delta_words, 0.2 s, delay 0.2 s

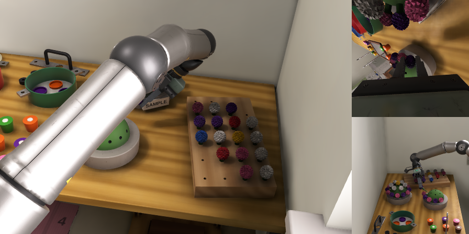R -71 634 873, -70 71 -11, 71 65 -27, 23. Camera 736, 3 62 78, 100 -4 0

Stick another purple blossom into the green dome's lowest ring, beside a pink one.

R down 1 near 3 tipaway 1 cw 2 tipleft 1 close 4
